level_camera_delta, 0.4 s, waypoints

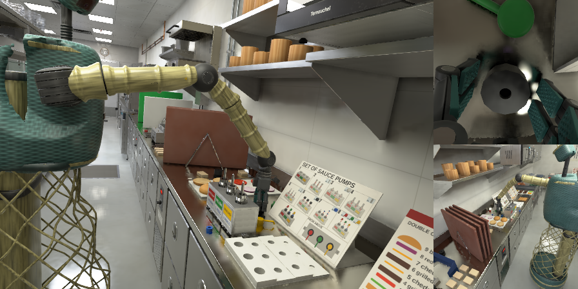R 266 519 1285, 0 100 1, 0 1 -100, 74. Base. Camera 544, 2 19 98, 99 -11 0

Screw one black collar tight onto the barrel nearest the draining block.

R500500500500500500465 B500500499
